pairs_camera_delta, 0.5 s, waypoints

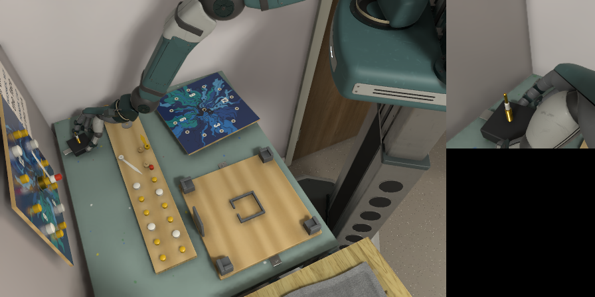R -400 -22 1043, -51 83 21, -72 -55 42, 34, tips 15 13 124, 15 80 125, 6 44 64. Base. Camera 840, -1 -60 -80

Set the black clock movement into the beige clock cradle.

position x=-2 y=-10 z=-14 rotation rx=+9.2 ry=+1.8 rz=-9.5 grip=+7 thumb thumb_x=+0 thumb_y=-7 thumb_z=+0 index index_x=+0 index_y=+7 index_z=+0 middle middle_x=+0 middle_y=+0 middle_z=+3 | base forward=+0 left=+0 turn_left=+0.0
